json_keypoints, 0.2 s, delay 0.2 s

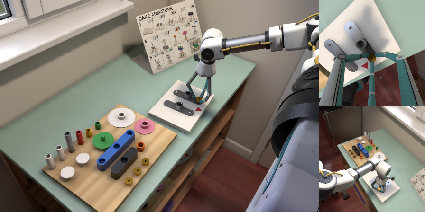R 417 -581 49, 0 0 -100, -86 -50 0, 24, tips 0 -18 199, 16 9 199, -16 9 199. Base. Camera 86 277 830, 39 -62 -69, -81 -58 7
{"arm": {"points": [417.6, -581.6, 168.7, 436.4, -570.1, 48.7, 398.6, -592.0, 48.7], "thumb": [0.0, -17.9, 199.3], "index": [15.8, 9.3, 199.1], "middle": [-16.0, 9.2, 199.0]}, "base": [0.0, 0.0, 0.000]}

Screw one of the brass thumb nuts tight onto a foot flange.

{"arm": {"points": [417.6, -581.2, 172.4, 426.4, -557.5, 52.5, 407.9, -603.9, 52.4], "thumb": [0.0, -21.7, 199.4], "index": [18.4, 10.5, 199.1], "middle": [-18.8, 11.3, 199.1]}}
